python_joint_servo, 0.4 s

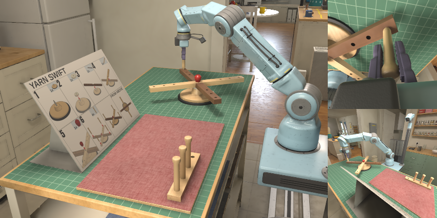R joints 9 44 -39 63 -3 97 -95, 605 -287 145, 0 0 -100, 36 -93 0, 19. Torso joints 454. Base. Camera 152 1213 551, 32 -86 -40, -94 -34 -2
arm.servo_j([0.161, 0.776, -0.683, 1.098, -0.048, 1.688, -1.651])
arm.gripper.move(0.019)
torso.move(0.454)
base.move(0.000, 0.000, 0.000)

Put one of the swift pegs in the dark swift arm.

arm.servo_j([0.158, 0.780, -0.680, 1.119, -0.032, 1.657, -1.642])
arm.gripper.move(0.000)
